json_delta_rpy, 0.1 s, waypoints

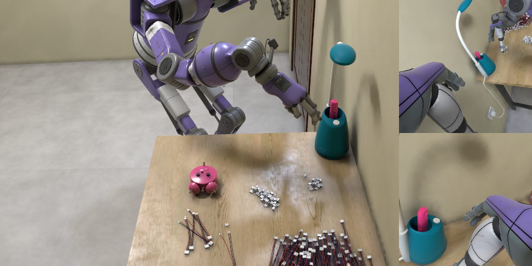R 749 -195 159, 8 36 -93, 100 -6 6, 90, tips 15 -6 125, 24 100 126, 6 98 126, -10 40 65. L 454 -15 313, 0 0 -100, -100 0 0, 96, tips 15 12 123, 21 -106 124, 4 -106 125, -13 -107 122. Camera 1414 -1058 913, -64 49 -60, 65 75 -9

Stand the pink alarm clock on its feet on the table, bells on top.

{"right": {"position": {"x": -36.5, "y": -87.7, "z": -30.0}, "rotation": {"roll": -7.9, "pitch": 0.1, "yaw": 11.3}, "grip": 0.99, "thumb": {"thumb_x": -0.1, "thumb_y": -5.3, "thumb_z": -1.5}, "index": {"index_x": -0.1, "index_y": 5.2, "index_z": -1.2}, "middle": {"middle_x": 0.0, "middle_y": 7.3, "middle_z": -0.3}, "ring": {"ring_x": 0.0, "ring_y": 0.1, "ring_z": -0.1}}, "left": {"position": {"x": 0.0, "y": -0.2, "z": 0.0}}}
